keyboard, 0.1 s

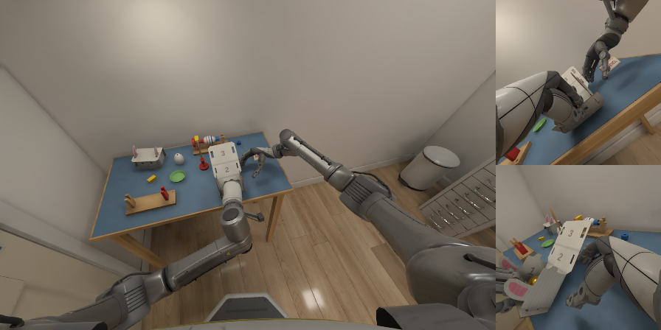R -5 637 542, -59 63 -50, -65 0 76, 79, tips 11 3 134, 25 99 135, 6 98 135, -12 99 132. L -53 642 416, -9 88 46, 12 47 -87, 0, tips 17 -44 134, 25 -58 135, 7 -56 135, -12 -54 131. Base. Head -2 48. Camera 693, 0 75 66, 100 0 0

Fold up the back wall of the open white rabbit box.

R> q1 L> w2 k4 l1 thumb -1 0 1
